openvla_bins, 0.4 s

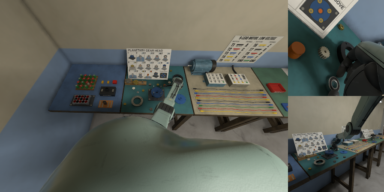R 317 -90 1083, 22 50 84, 20 -86 47, 18, tips 23 30 128, 23 82 131, 8 52 90, -13 48 80. Base. Camera 1772, 0 -51 -86

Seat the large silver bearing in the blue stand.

128 128 128 128 128 128 23 128 131 128 129 123 128 128 128 128 128 128 128 128 128 128
